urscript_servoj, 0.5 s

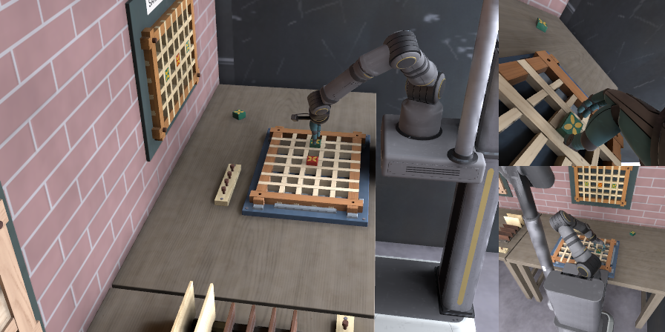R joints -68 43 -55 121 -2 44 109, 398 4 54, 0 0 -100, 2 -100 0, 43, tips 13 12 104, 18 67 105, 4 67 105. Torso joints 587. Base. Camera 281 1778 1072, 16 -83 -54, -98 -18 -2
servoj([-1.1871, 0.7469, -0.9560, 2.1112, -0.0347, 0.7594, 1.8972])
rq_move(120)
set_thumb([0.013, 0.012, 0.104])
set_index([0.018, 0.067, 0.105])
set_middle([0.004, 0.067, 0.105])
set_torso([0.587])
set_base([0.000, 0.000, 0.0000])

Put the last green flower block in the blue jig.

servoj([-0.9870, 0.7685, -0.9602, 2.0025, -0.1279, 0.5993, 1.6799])
rq_move(122)
set_index([0.018, 0.066, 0.105])
